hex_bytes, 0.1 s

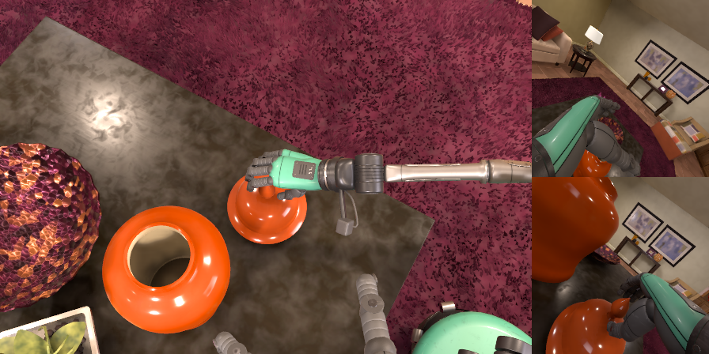R -2 1055 411, -44 89 8, -88 -45 16, 52, tips 15 14 124, 21 81 125, 4 80 125, -12 81 122, -27 83 109. L 24 440 66, -37 30 88, 92 -1 39, 96, tips 15 12 123, 21 -106 124, 4 -106 125, -13 -107 122, -28 -104 102. Camera 1632, 0 92 39, 100 0 0

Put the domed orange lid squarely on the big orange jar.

80080080080080080088D7FF8518008017B580A8007B17FF8007B58008007B3800800800800800800800000800800800800800800800800800800800800800800800
